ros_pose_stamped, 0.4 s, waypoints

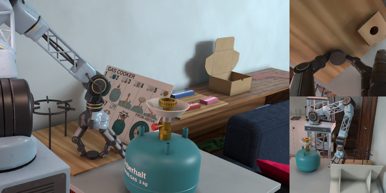R 555 410 764, 1 1 -100, 77 -64 0, 48, tips 0 -38 176, 30 120 162, 0 34 178, -30 123 159. Camera -215 -838 1454, 60 74 -30, 79 -61 7
pose: {position: {x: 0.5550, y: 0.4103, z: 0.7640}, orientation: {x: -0.906, y: -0.423, z: -0.004, w: 0.001}}
gripper: {position: 0.0482}
thumb: {thumb_x: 0.0000, thumb_y: -0.0378, thumb_z: 0.1758}
index: {index_x: 0.0303, index_y: 0.1195, index_z: 0.1615}
middle: {middle_x: 0.0000, middle_y: 0.0337, middle_z: 0.1779}
ring: {ring_x: -0.0303, ring_y: 0.1226, ring_z: 0.1588}

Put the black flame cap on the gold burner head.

pose: {position: {x: 0.5544, y: 0.4108, z: 0.7836}, orientation: {x: -0.902, y: -0.431, z: -0.004, w: 0.001}}
gripper: {position: 0.0325}
thumb: {thumb_x: 0.0000, thumb_y: -0.0283, thumb_z: 0.1740}
index: {index_x: 0.0303, index_y: 0.1089, index_z: 0.1696}
middle: {middle_x: 0.0000, middle_y: 0.0183, middle_z: 0.1742}
ring: {ring_x: -0.0303, ring_y: 0.1097, ring_z: 0.1687}
